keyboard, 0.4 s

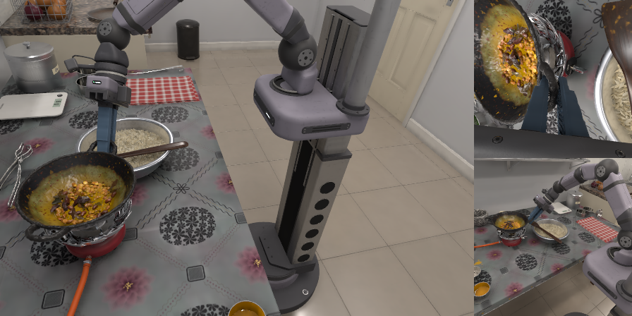R -270 463 567, -3 80 -60, 4 60 80, 11. Camera 616, 4 62 78, 100 -7 0

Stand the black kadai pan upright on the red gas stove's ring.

> f4 w1 i2 x11
